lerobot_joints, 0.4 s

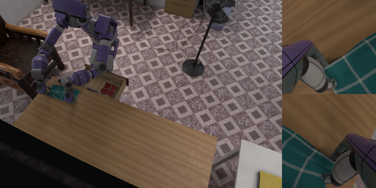R joints 91 16 -51 61 44 -87 26, 626 -109 825, -39 -3 -92, 92 8 -39, 7, tips 15 31 125, 16 62 125, 6 43 74, -10 40 66. L joints 84 14 -40 67 32 -94 33, 612 112 824, -39 -3 -92, -92 -8 39, 7, tips 15 -31 124, 15 -62 125, 6 -44 74, -10 -40 66. Torso joints 387. Base. Camera 1109 913 2184, -48 -19 -86, -39 92 1
{"right_j1.pos": 90.5, "right_j2.pos": 15.9, "right_j3.pos": -50.9, "right_j4.pos": 60.8, "right_j5.pos": 44.3, "right_j6.pos": -86.7, "right_j7.pos": 26.5, "right_grip.pos": 7, "right_thumb_x.pos": 14.9, "right_thumb_y.pos": 31.2, "right_thumb_z.pos": 124.6, "right_index_x.pos": 15.6, "right_index_y.pos": 62.3, "right_index_z.pos": 125.1, "right_middle_x.pos": 6.3, "right_middle_y.pos": 43.1, "right_middle_z.pos": 74.1, "right_ring_x.pos": -10.0, "right_ring_y.pos": 40.2, "right_ring_z.pos": 65.7, "left_j1.pos": 83.7, "left_j2.pos": 13.7, "left_j3.pos": -39.7, "left_j4.pos": 67.2, "left_j5.pos": 32.2, "left_j6.pos": -94.3, "left_j7.pos": 33.1, "left_grip.pos": 7, "left_thumb_x.pos": 15.3, "left_thumb_y.pos": -31.0, "left_thumb_z.pos": 124.3, "left_index_x.pos": 15.3, "left_index_y.pos": -62.5, "left_index_z.pos": 125.5, "left_middle_x.pos": 6.3, "left_middle_y.pos": -43.5, "left_middle_z.pos": 74.1, "left_ring_x.pos": -9.9, "left_ring_y.pos": -40.1, "left_ring_z.pos": 65.8, "t1.pos": 387.4, "forward.pos": 0.0, "left.pos": 0.0, "turn_left.pos": 0.0}

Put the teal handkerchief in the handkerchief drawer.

{"right_j1.pos": 90.6, "right_j2.pos": 16.9, "right_j3.pos": -50.5, "right_j4.pos": 60.4, "right_j5.pos": 43.2, "right_j6.pos": -84.0, "right_j7.pos": 25.6, "right_grip.pos": 7, "right_thumb_x.pos": 15.2, "right_thumb_y.pos": 30.8, "right_thumb_z.pos": 124.2, "right_index_x.pos": 15.5, "right_index_y.pos": 62.2, "right_index_z.pos": 125.1, "right_middle_x.pos": 6.2, "right_middle_y.pos": 43.1, "right_middle_z.pos": 74.1, "right_ring_x.pos": -10.0, "right_ring_y.pos": 40.5, "right_ring_z.pos": 65.5, "left_j1.pos": 83.7, "left_j2.pos": 14.9, "left_j3.pos": -39.3, "left_j4.pos": 67.2, "left_j5.pos": 31.7, "left_j6.pos": -91.5, "left_j7.pos": 31.6, "left_grip.pos": 8, "left_thumb_x.pos": 15.9, "left_thumb_y.pos": -30.3, "left_thumb_z.pos": 124.0, "left_index_x.pos": 15.1, "left_index_y.pos": -62.9, "left_index_z.pos": 125.5, "left_middle_x.pos": 6.2, "left_middle_y.pos": -43.4, "left_middle_z.pos": 73.6, "left_ring_x.pos": -9.9, "left_ring_y.pos": -39.7, "left_ring_z.pos": 65.4, "t1.pos": 387.4, "forward.pos": -0.1, "left.pos": 0.2, "turn_left.pos": 0.0}
